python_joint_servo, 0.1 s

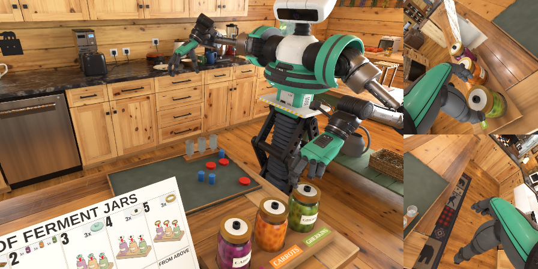R joints 93 64 -72 121 -110 89 -122, 432 -214 1272, 0 -1 -100, 100 -7 0, 96, tips 15 -12 123, 21 106 124, 4 106 125, -13 107 122, -28 104 102. L joints -12 62 23 112 63 -72 6, 411 438 1117, 0 -1 -100, -100 5 0, 76, tips 15 -1 125, 24 -91 125, 6 -93 125, -10 -40 66, -21 -39 60. Torso joints 420. Base. Camera 966 781 1547, -47 -75 -46, -85 53 1
right.servo_j([1.620, 1.124, -1.264, 2.114, -1.920, 1.546, -2.122])
right.gripper.move(0.096)
right.move_thumb(0.015, -0.012, 0.123)
right.move_index(0.021, 0.106, 0.124)
right.move_middle(0.004, 0.106, 0.125)
right.move_ring(-0.013, 0.107, 0.122)
right.move_little(-0.028, 0.104, 0.102)
left.servo_j([-0.203, 1.078, 0.400, 1.950, 1.103, -1.252, 0.111])
left.gripper.move(0.076)
left.move_thumb(0.015, -0.001, 0.125)
left.move_index(0.024, -0.091, 0.125)
left.move_middle(0.006, -0.093, 0.125)
left.move_ring(-0.010, -0.040, 0.066)
left.move_little(-0.021, -0.039, 0.060)
torso.move(0.420)
base.move(0.000, 0.000, 0.000)

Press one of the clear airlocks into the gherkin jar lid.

right.servo_j([1.620, 1.124, -1.264, 2.114, -1.920, 1.545, -2.123])
left.servo_j([-0.148, 1.095, 0.297, 1.992, 1.143, -1.225, 0.078])
left.gripper.move(0.055)
left.move_thumb(0.015, -0.012, 0.125)
left.move_index(0.024, -0.079, 0.125)
left.move_middle(0.006, -0.081, 0.125)
left.move_ring(-0.010, -0.041, 0.066)
left.move_little(-0.021, -0.039, 0.059)
